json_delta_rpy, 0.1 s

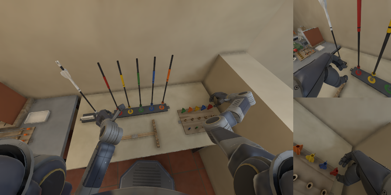R 577 -481 100, 0 0 -100, 98 19 0, 30, tips 15 24 125, 24 69 126, 6 69 125, -10 40 66, -22 39 60. L 386 213 217, 45 -10 -89, -42 -90 -11, 22, tips 16 -28 125, 24 -66 125, 7 -65 126, -10 -40 66, -21 -39 60. Base. Camera 106 2 790, 59 2 -81, 4 -100 0

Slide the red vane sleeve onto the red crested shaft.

{"right": {"position": {"x": -0.2, "y": 0.1, "z": -1.1}}, "left": {"grip": 0.24}}
